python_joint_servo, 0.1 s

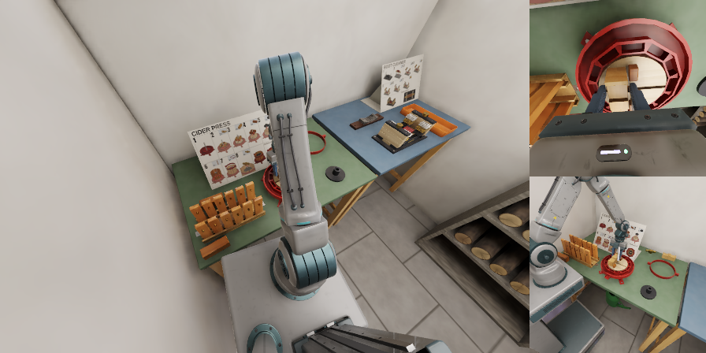R joints 1 36 -15 113 6 44 -28, 470 -114 106, -21 -3 -98, 16 -99 0, 43. Torso joints 561. Base. Camera -6 126 764, 57 -19 -80, -32 -95 0
arm.servo_j([0.019, 0.630, -0.265, 1.964, 0.110, 0.763, -0.497])
arm.gripper.move(0.043)
torso.move(0.561)
base.move(0.000, 0.000, 0.000)

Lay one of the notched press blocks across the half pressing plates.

arm.gripper.move(0.048)
